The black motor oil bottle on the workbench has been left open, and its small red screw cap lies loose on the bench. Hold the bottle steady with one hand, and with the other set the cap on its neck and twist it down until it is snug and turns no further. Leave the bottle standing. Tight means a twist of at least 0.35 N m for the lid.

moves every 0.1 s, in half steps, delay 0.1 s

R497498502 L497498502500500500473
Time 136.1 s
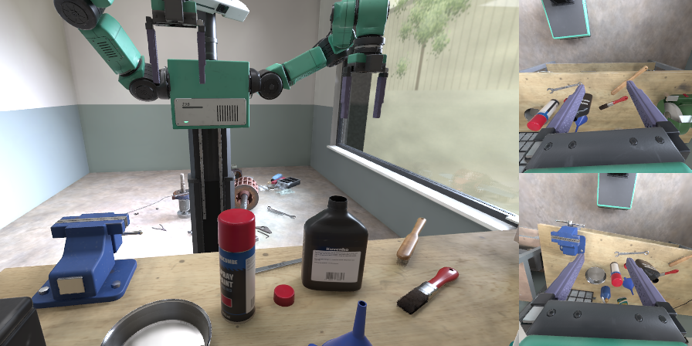C517 R460497401499600499597501522080e395451436 L566516428500600500597500522080e564466502

R498500501499504498500 L499492508497498500500
R498504501499508496500 L500480520492498496500
R499510498498514491500 L504462538487496493500
R499514498497522487500 L505446556481492492500
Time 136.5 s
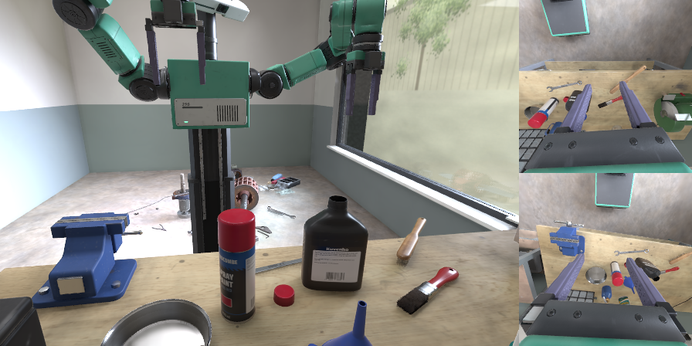C517 R460498401502600499598499518080e394451436 L567514430502600496597499524053e565468505

R499512498497522487500 L507448555481492492500
R500506500500516490500 L504466538488494494500e514566505
R500506497501510494500 L500482520495496496500e506532498
R499506496499506496500 L500486513496498495500e504510505
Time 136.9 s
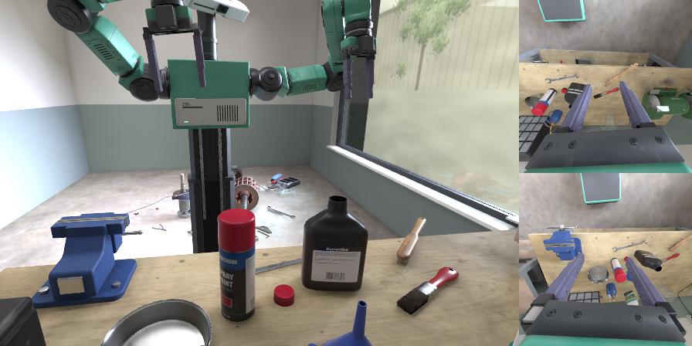C517 R461500400510599497599490504080e390453436 L568504440507598483596498529053e570487511

R498504497499506496500 L499484516496498495500e499500516
R497502502499506496500 L499482521495498496500e496494521
R496502505499506496500 L498484524496498498500e494492522
R498502504499506496500 L500484520494498499500
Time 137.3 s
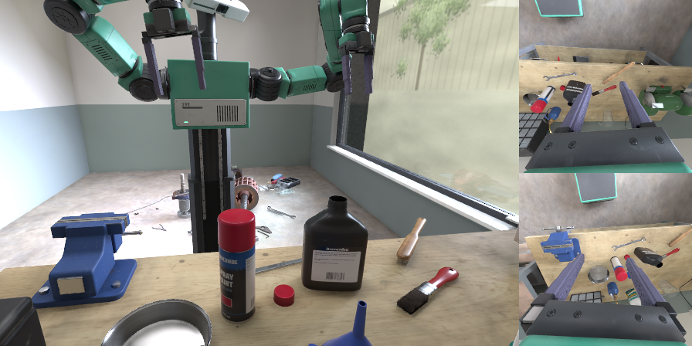C517 R461501399512599496599488500080e388453437 L568501442510598480595497530053e569486514

R499502498500506497500 L502484516493498498500
R499502498500508497500 L501484514495498496500
R500508497501514492500 L499476521492496496500
R499514496501522484500 L494460532482494493500
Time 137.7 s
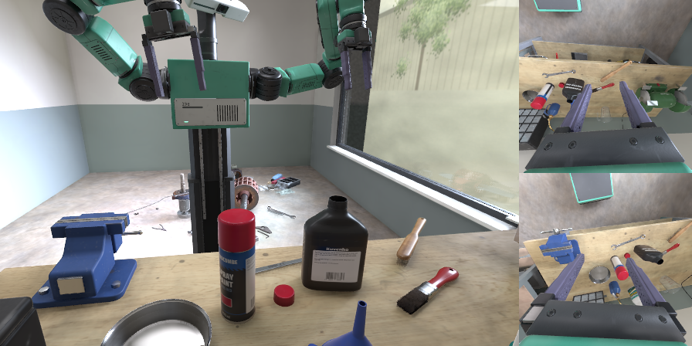C517 R461502399515599496599485494080e387453437 L569498445512596476595496532053e567483520

R499518496501530482500 L483466521480492493500
R499518498501532479500 L465492487484494495500
R501520494504532479500e470512510 L451518449490498497500
R503522488506532478500e471512512 L444536424493498498500
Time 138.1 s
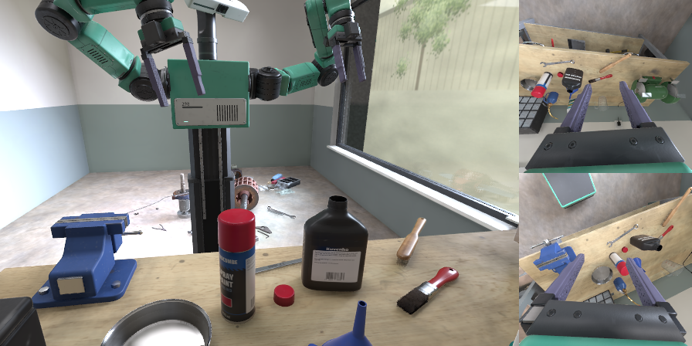C517 R461507398529595492590470470080e380457439 L563495444518592464593497537053e564481526

R503520488507530480500 L447542417
R501516492507528480500 L449540423494500499500
R502514496507526480500e484514505 L448538432494498499500e520580376
R502516499507526480500e476520508 L442536431494498499500e503558386
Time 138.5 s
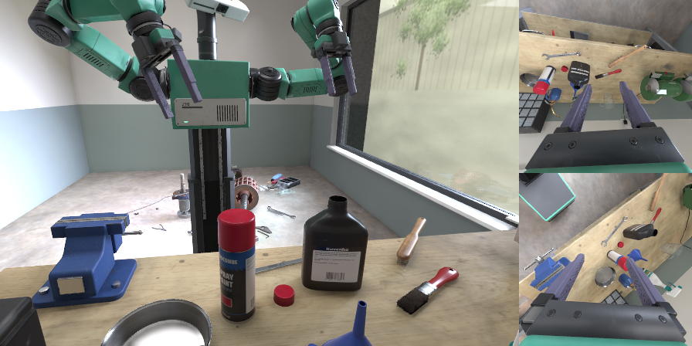C517 R462511395540591490578460452080e375459440 L553503429518591462592497538053e570490509

R500516497509528478500 L437536425493500498500e492532400
R499518496513528477500 L436542420493500498500e485516415
R500518493513528477500 L438544419493498498500e484500429
R502518493513528477500 L441544420e479498430
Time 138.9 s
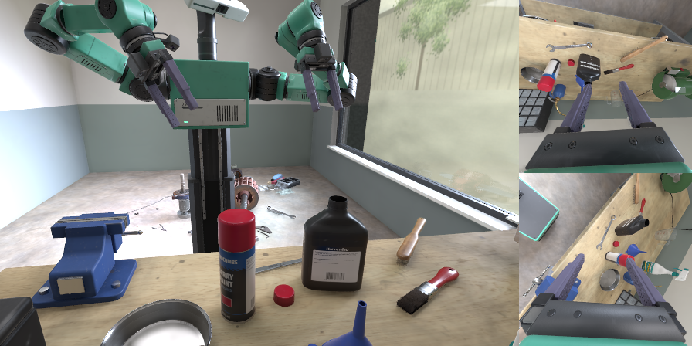C517 R463515394553583486556453432080e368465443 L538513410521589459592497540053e568498482

R504516495513526477500e474538505 L442544421494500499500e471508429
R502518496515526476500e474546502 L443544420493500498500e464520427
R501518494516526475500 L442542418492498499500e458522429
R501516494516524475500 L441544420
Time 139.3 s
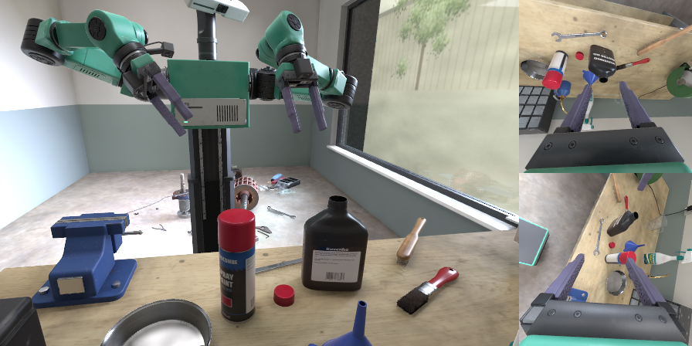C517 R464519392563576484535453419080e364472443 L527522394522587456591497541053e563500470

R502516496517522477500e482536506 L442546421494500499500
R502516496517522477500e482538506 L447548425492500499500
R502518496519522475500e485530509 L454556434492500499500
R502516496519520475500e487526510 L469572450494498499500
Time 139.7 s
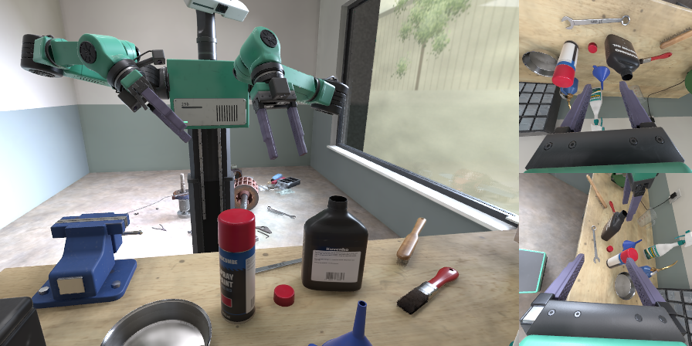C517 R464523391573565481512460409080e360480445 L515532377524585453591498542053e552504456

R502516496519520475500e489530509 L483590465494498499500
R504516495519520475500e490526507 L495600476493500500500
R504514495522518476500e494520505 L499608483493500500500e487552510
R505514496522516476500 L502610486494498499500
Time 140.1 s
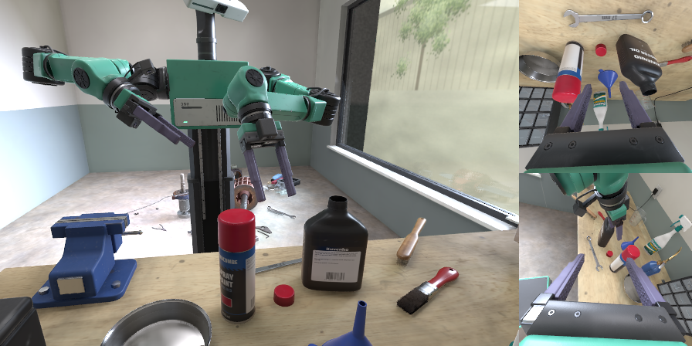C517 R465527389582554479492474404080e357486448 L510551369525583450590499543053e546511453

R504516495522516476500 L502612486494498499500
R501514494520514477500 L500606487494500499500
R500512497519512478500 L503596490494500499500
R502508499513508485500 L505572494
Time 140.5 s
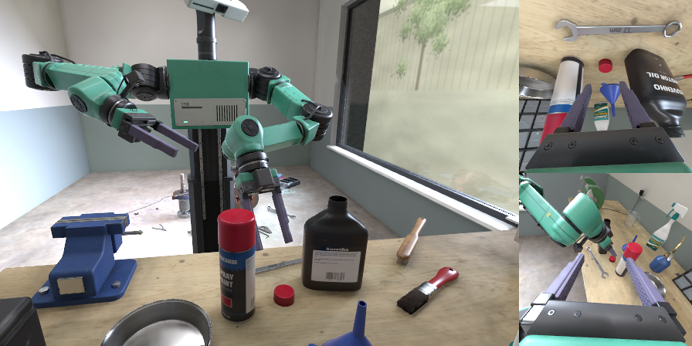C517 R465530388588542477478493403080e356489448 L509574365526581447590499544053e541521454

R501506502508506491500 L506548498e490512500
L506524501
R502498503502500499500
hold
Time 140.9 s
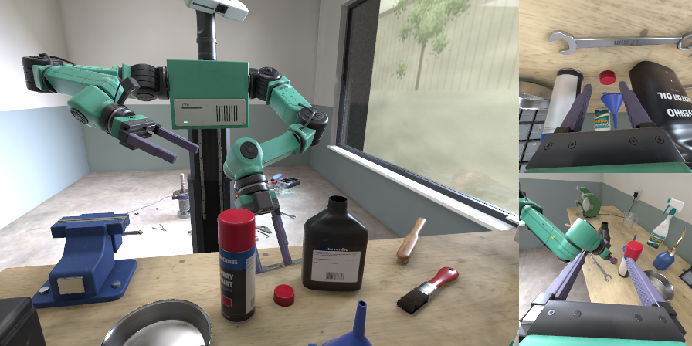C517 R465532387590538476475500403080e356490448 L509583364526580446590500544053e539525455

hold
hold
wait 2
R502498506 L502498503
R502496509 L502496503
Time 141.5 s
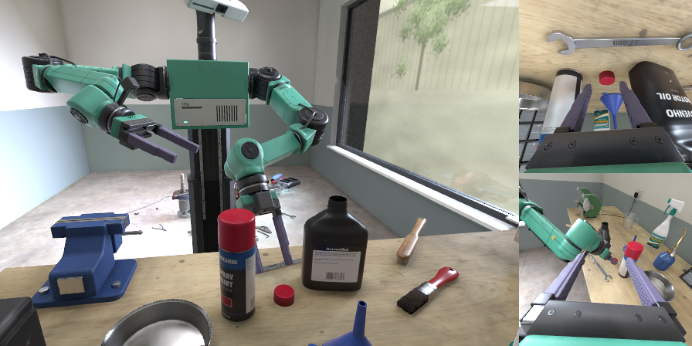C517 R465531387590538477475500403080e356490448 L510583364526580446590500544053e539525455

L501496504
R501498504
hold
hold
L505508496
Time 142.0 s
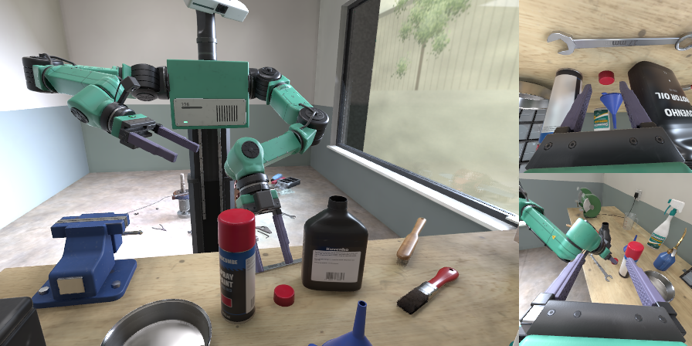C517 R465531388590538477475500403080e356490449 L510583365526580446590500544053e539525455

L508516491
L512524486
L514528482
L511528481
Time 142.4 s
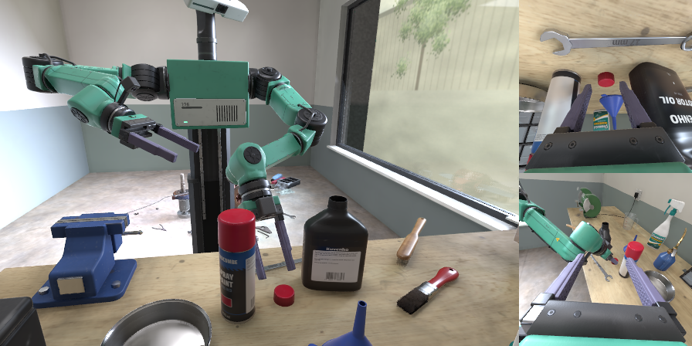C517 R465531388590538477475500403080e356490449 L511586362526580446590500544053e538526455

L509524485
L505516491
L506510495
hold
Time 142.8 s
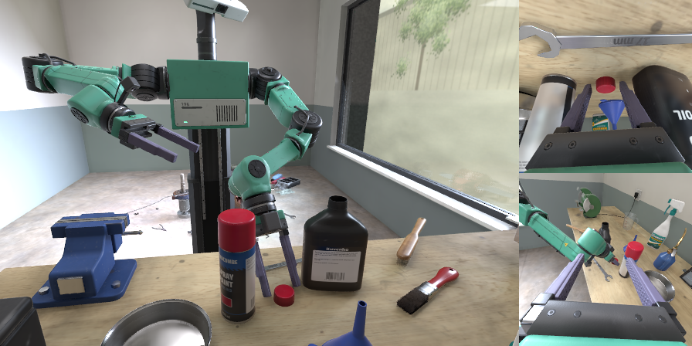C517 R465531388590538477475500403080e356490449 L513592358526580446590500544053e534527453

R502498503
hold
L500498503499498498460
L500498503499498498460
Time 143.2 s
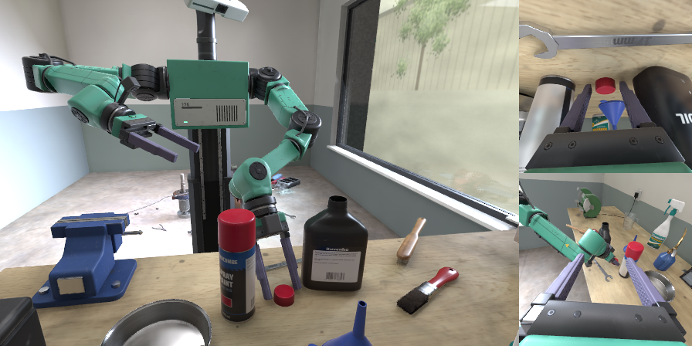C517 R465531388590538477475500403080e356490449 L514592358526580446590500544053e534527453

L501498502500500500460
L501498502498500501461
hold
L501498502500500500500
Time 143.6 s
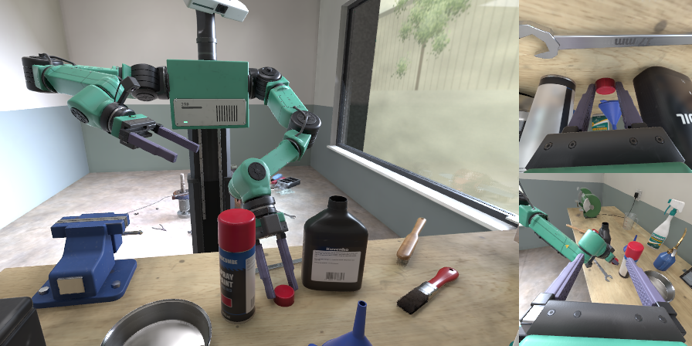C517 R465531388590538477475500403080e356490449 L513592358527580446590500544038e534527453

hold
hold
hold
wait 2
L501486504
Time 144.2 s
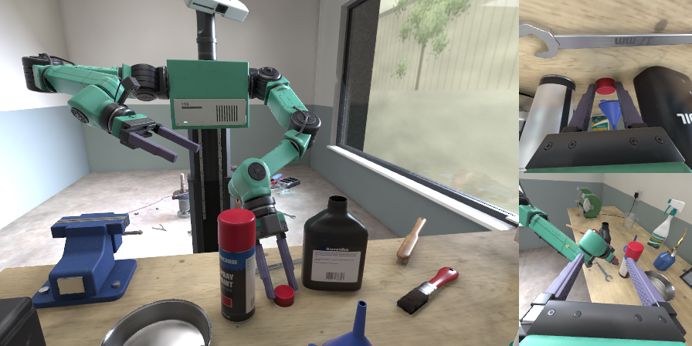C517 R465531388590538477475500403080e356490449 L513592358527580446590500544038e533527453

L501472504
L501450502
R502500503 L501434502e518472494
R513506500 L501424502e520468493
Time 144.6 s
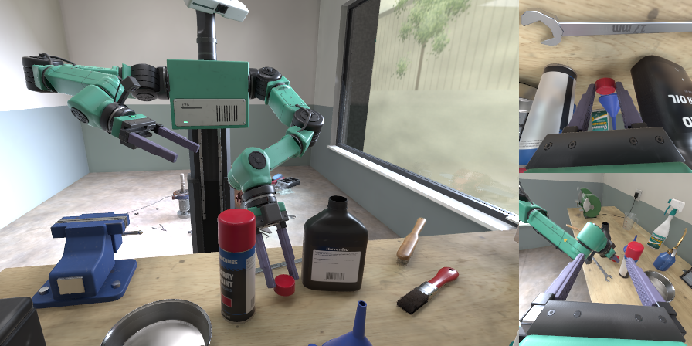C517 R465531388590538477475500403080e356490449 L513585358527580446590500544038e535526453

R529514495 L500420503e517468492
R553530490 L502416503
R572542485 L504412502
R585548483 L507404502
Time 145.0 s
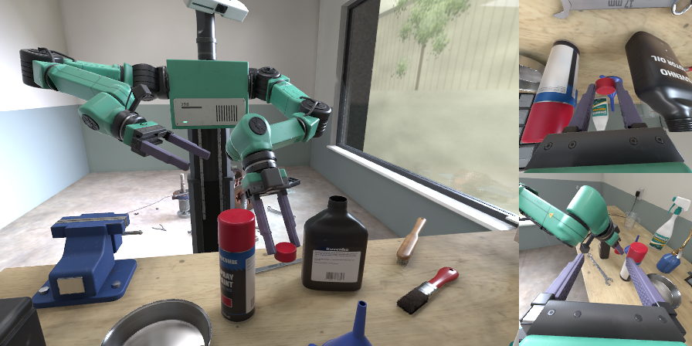C517 R473536386590537477475500403080e361487441 L514567358527580446590500544038e540519452

R588550480e599476419 L508398504
R587552479e602500429 L515400509
R587552481e599516442 L521408514
R588550483e599530452 L542434525
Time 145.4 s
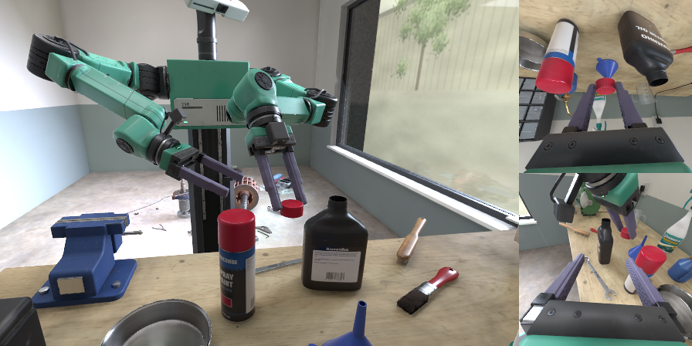C517 R493548381590537478476501403080e381483424 L516546359527580446590500544038e543512451

R588550483 L566462537
R587550481 L584484544
R581546483 L589494547
R559534488 L579500543e548492556
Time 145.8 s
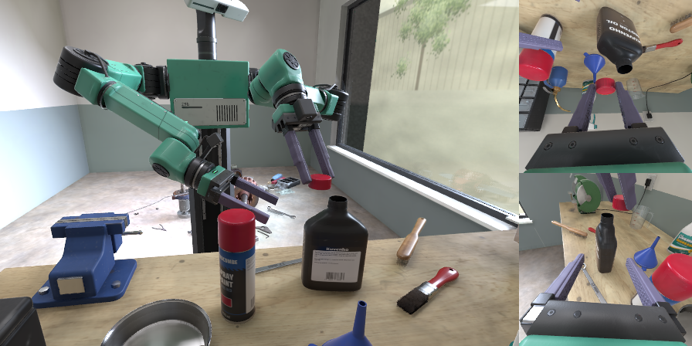C517 R514560376590537478476501403080e405494415 L533539368527580446590500544038e556508462

R535520493 L560498535
R514508495 L535498523
L518498514
R496498501 L506498505
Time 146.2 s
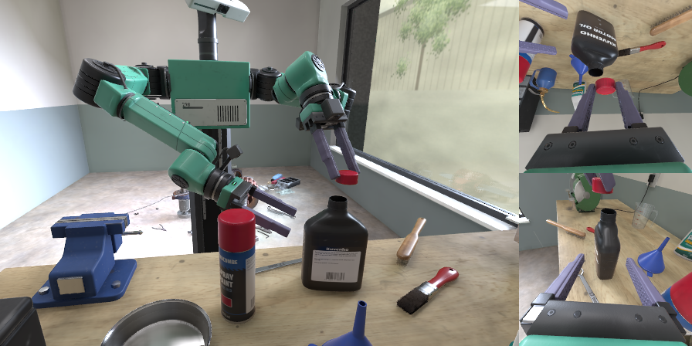C517 R519563375590537477475500403080e410497415 L543539373527580446590500544038e561507469

hold
hold
hold
hold
hold
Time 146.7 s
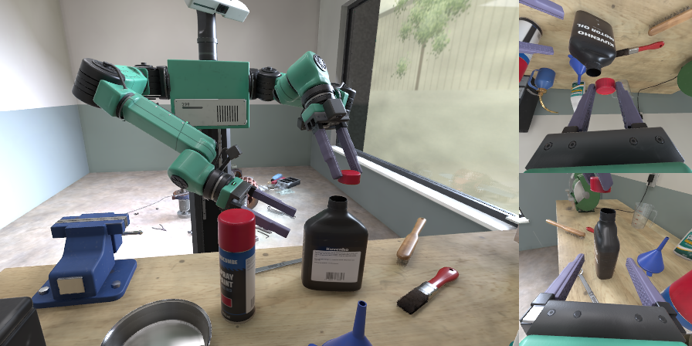C517 R519563375590537477475500403080e410497415 L543539373527580446590500544038e562507470

hold
R496496501 L494498502
hold
hold
hold
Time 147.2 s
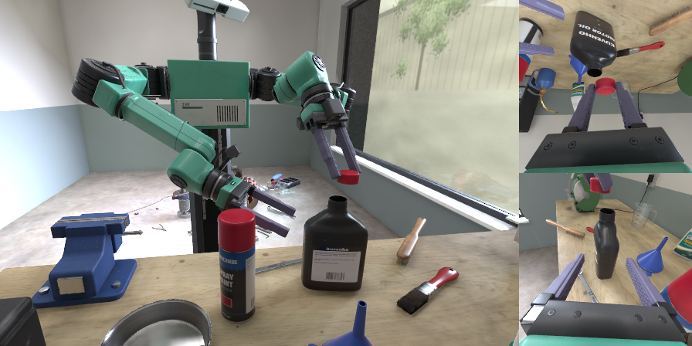C517 R518563375590537477475500403080e410497415 L543539373527580446590500544038e562507470

R507502500
R519506498
R536514495
R550520489
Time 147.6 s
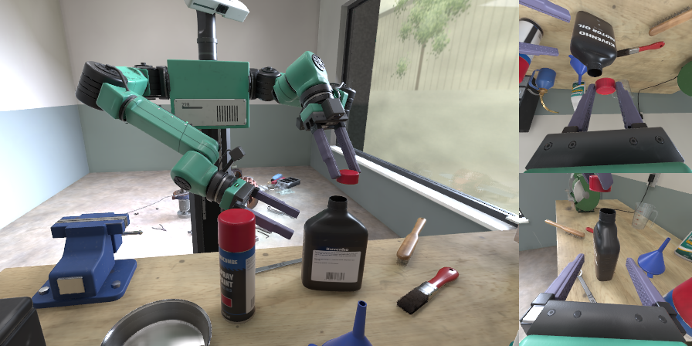C517 R521564374590537477475500403080e411498415 L543539373527580446590500544038e562507470

R557522489
R554520489
R545516490
R532514493
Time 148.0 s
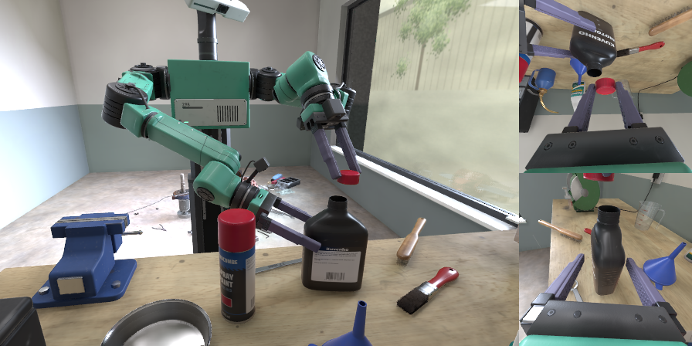C517 R535569371590538478475501403080e424512419 L543539373527580446590500544038e562507470

R520510497
R512504499
R504500499
hold
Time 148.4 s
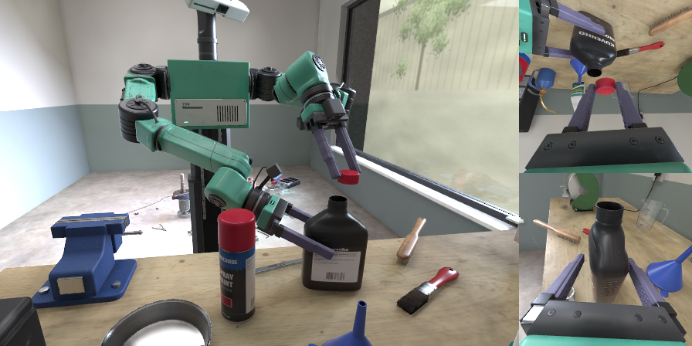C517 R538571369590538477475500403080e427518422 L543539373527580446590500544038e562507470

hold
R496496505498502501493
hold
R498496504500500500500
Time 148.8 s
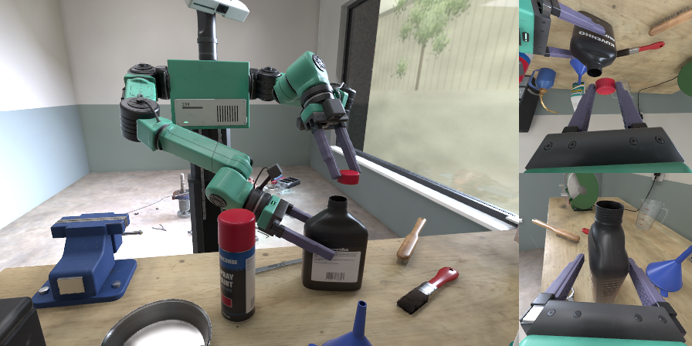C517 R538571369589538476474500403073e428516422 L543539373527580446590500544038e562507470

R497496502502500499493
hold
R495496504499500498493
hold
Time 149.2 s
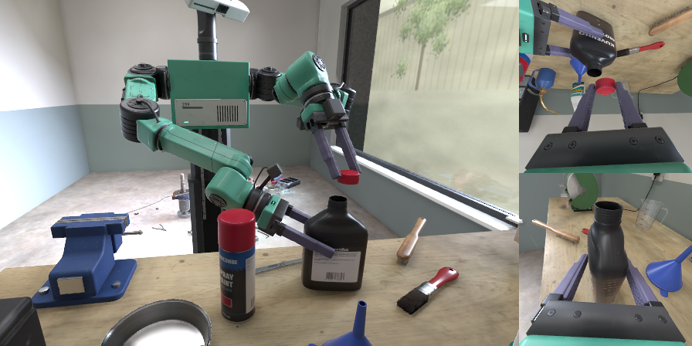C517 R538571369590537477475500403064e428518422 L543539373527580446590500544038e562507470

R497498502500500500500
hold
R496498505500500500493
R496498505500500500504
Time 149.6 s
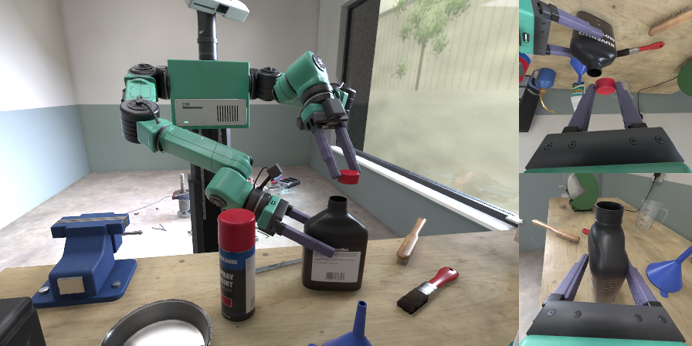C517 R538571369590537477475500403064e428518422 L543539373527580446590500544038e561507470

hold
hold
hold
hold
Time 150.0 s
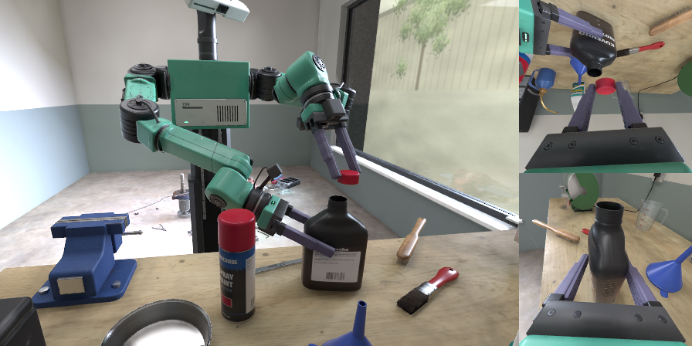C517 R538571369590537477475500403064e428518422 L543539373527580446590500544038e561507470

R499494506
R502490509
R509488518
R518486527
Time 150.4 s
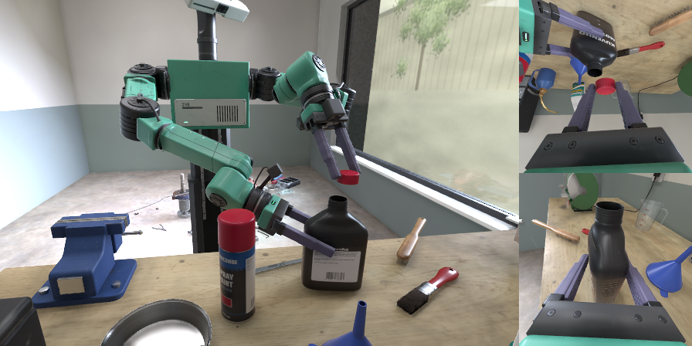C517 R539571370590538476474500403064e428517422 L543539373527580446590500544038e562507470

R519490531
R515492526 L498496504
R507496520
R497498510
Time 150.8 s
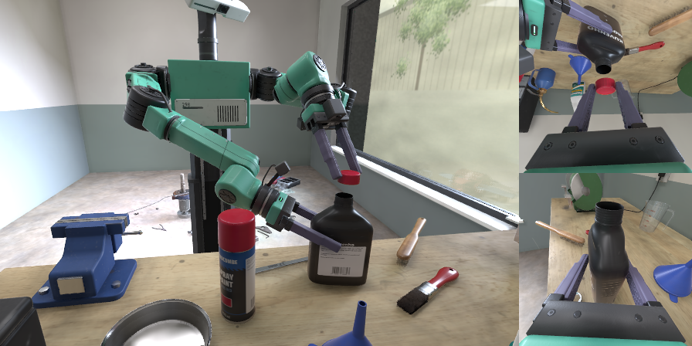C517 R543571374590538477475500403064e433511421 L543539373527580446590500544038e562507470

R495498506
hold
hold
L498498504
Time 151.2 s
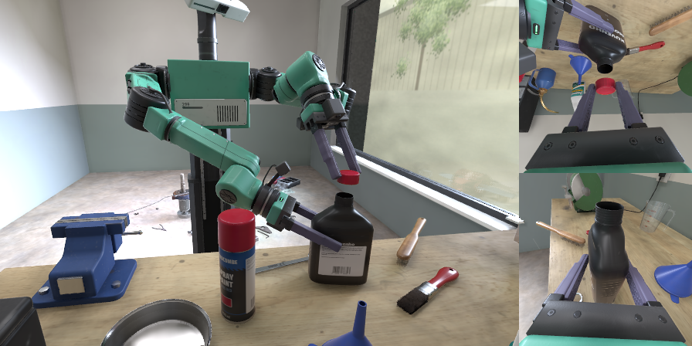C517 R543571374590538477475500403064e433511421 L543539373527580446590500544038e561507469

hold
hold
L497500502
L497504502
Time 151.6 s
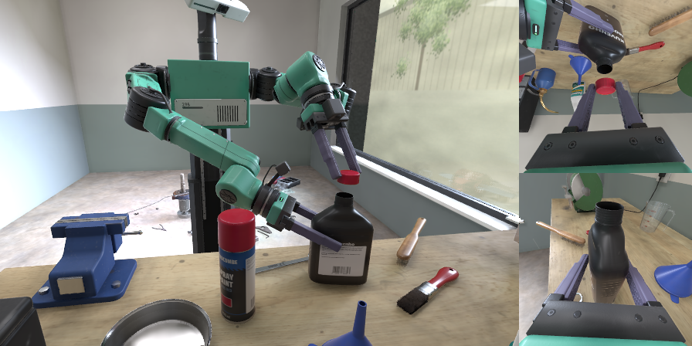C517 R543571374590538477475500403064e433511421 L543539373527580446590500544038e562507470

L497508502
L498510501
L498508501
L497506502
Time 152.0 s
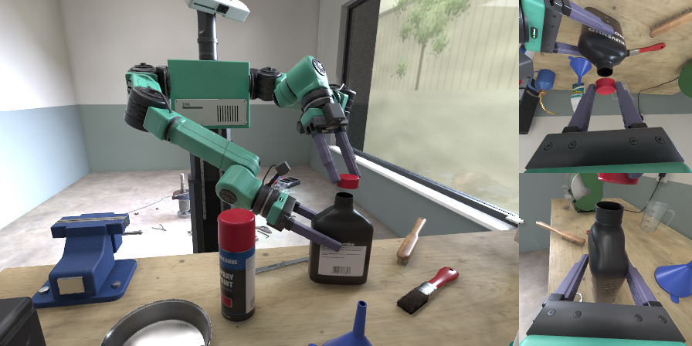C517 R543571374590538477475500403064e433511421 L543541373527580446590500544038e562508470

hold
hold
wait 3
L498502507490500497500
L494506512481500495500
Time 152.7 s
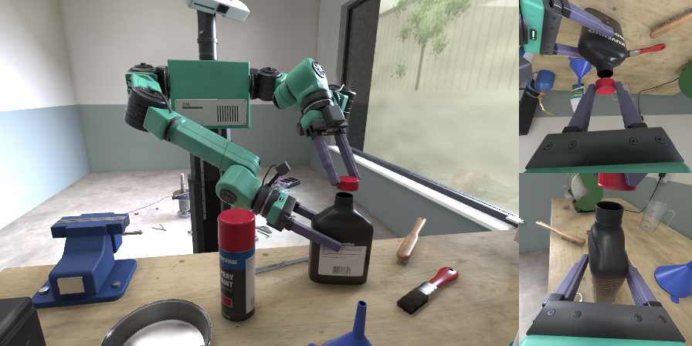C517 R543571374590538477475500403064e433511421 L543542373527580446590500544038e561508470

L494508515478500494500
L494508515480500493500
L495510509486500495500
L495510504
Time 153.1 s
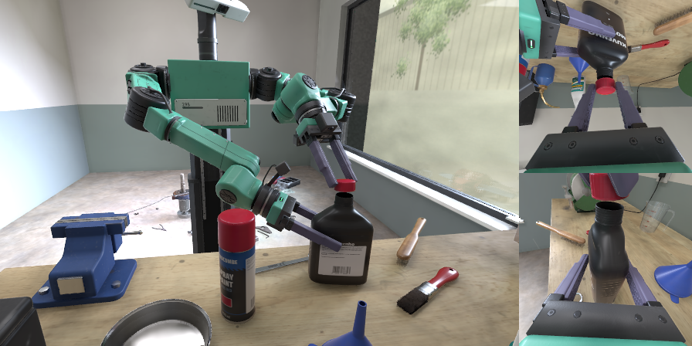C517 R543571374590538477475500403064e433511421 L543544376530570435590503544038e564511477

L497508500
L497504500
L499500498
L501498494
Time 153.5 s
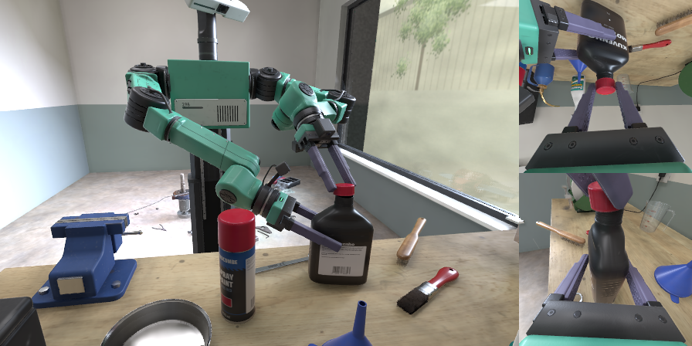C517 R543571374590538477475500403064e433511421 L542546376530568434590503544038e564512478

L500498493
L498500497
L499502498507500502500
L499504498514500505500
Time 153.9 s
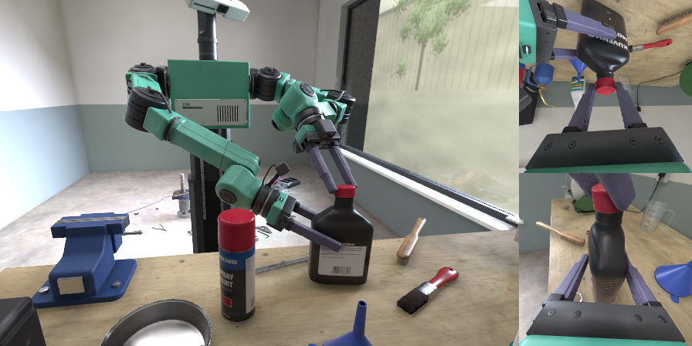C517 R543571374590538477475500403064e433512421 L543546375530569434590503544038e564512477

L498506501519500505500
L497506502522500506500
L497504502515500503500
L497504502
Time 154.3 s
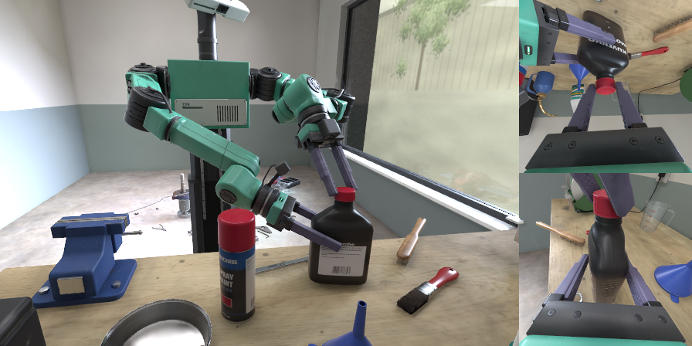C517 R543571374590538476475500403064e433511421 L543548375527579445590500544038e562511472

L498506504
L498506504500500500515
hold
hold
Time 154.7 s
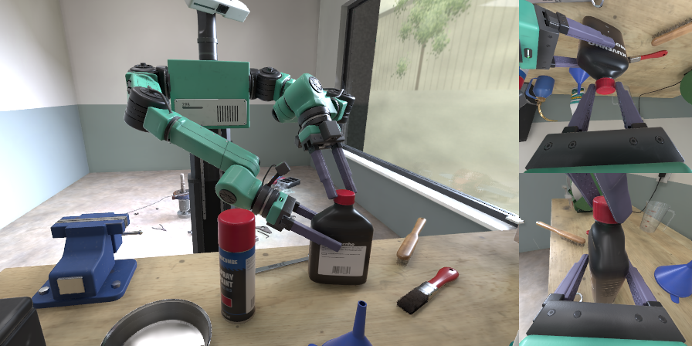C517 R543571374590537477475500403064e433511421 L543549375527580446590500544053e562511472

hold
L498498501501500502500
L498500501510498507500
L498500501521496511500
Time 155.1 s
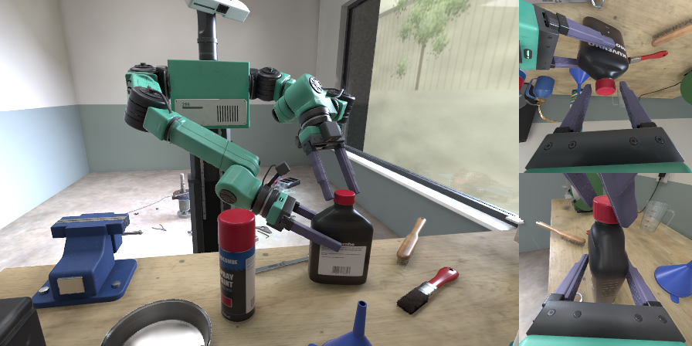C517 R543571374590538477475500403064e433511421 L543550375526581447590500544053e561511471

L496500501527494515500
L497500502531492517500
L497500502532492518500
L497498502533492520500
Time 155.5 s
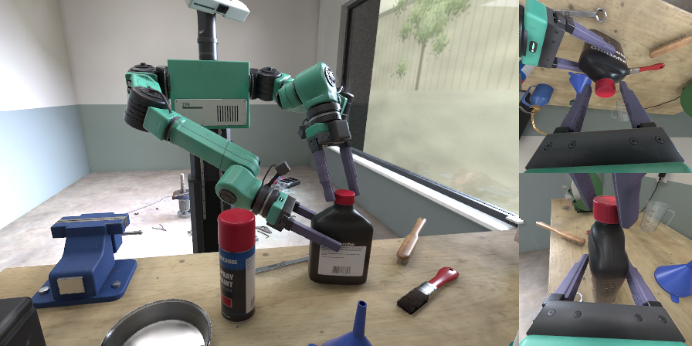C517 R543571374590537477475500403064e433511421 L543550375518593467587501549053e556508463

L497498502532492518500
L497496502532494518500
L497496502529494515500
L495496504524488515500
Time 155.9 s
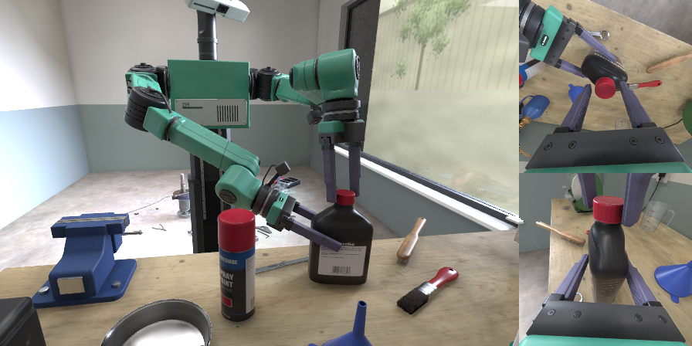C517 R543571374590537477475500403064e433511421 L543550375506599488585501553053e550505455

L496498505512452509500e471484472
L498498504504414502500
L500498503502396499500
L500500503500394500500
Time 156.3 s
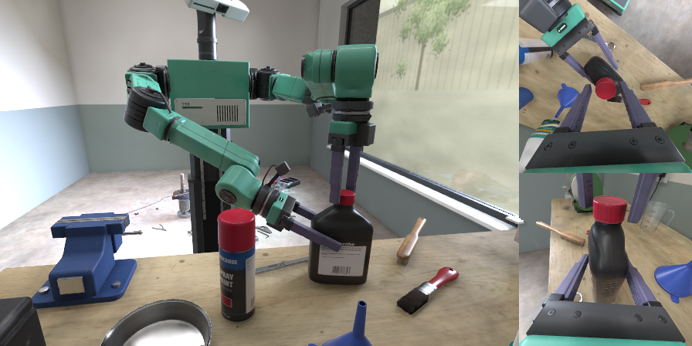C517 R543571374590537477475500403064e433511421 L542550375500600500561500579053e544502449

L497498502499394498500e494506499
L498498504499394498500
L500498503499394498500
L497498502500400500500
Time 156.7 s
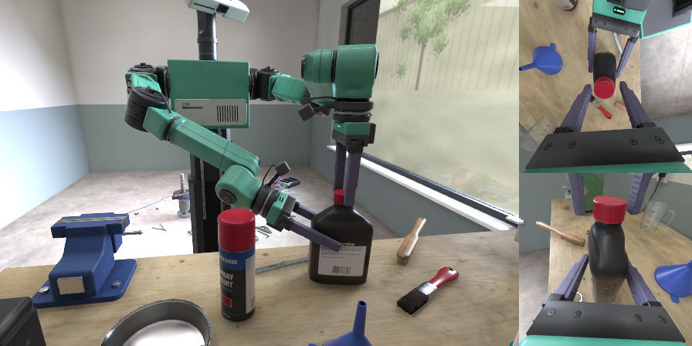C517 R543571374590537477475500403064e433511421 L543550375500600500486500599053e543504449

L497498502500436500500e495496496
hold
hold
L498498504500500500460
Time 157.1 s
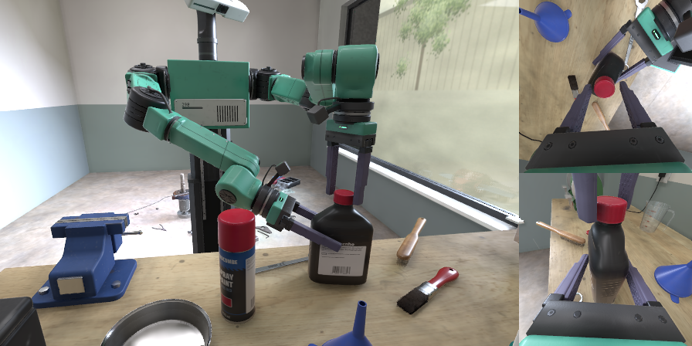C517 R543571374590537477475500403064e433511421 L543550375500600500442500581053e542504448

L497498502500500500460
L497498502500500500460
L495498504500502500460
L495498504500504500500
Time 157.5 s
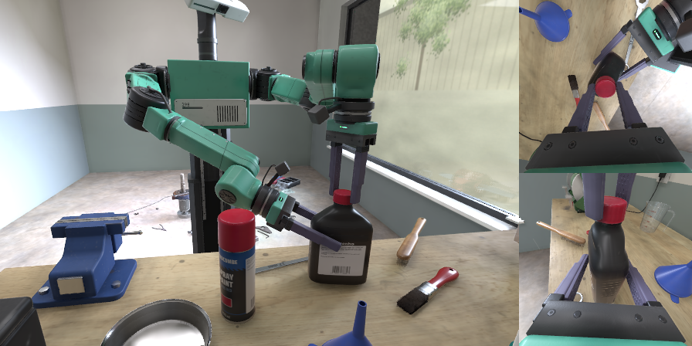C517 R543571374590537477475500403064e433511421 L543550375500600500442500581038e542504448

L496500505500516500500
L495500504500534500500
L495500504500562500500
L495502504500588500500
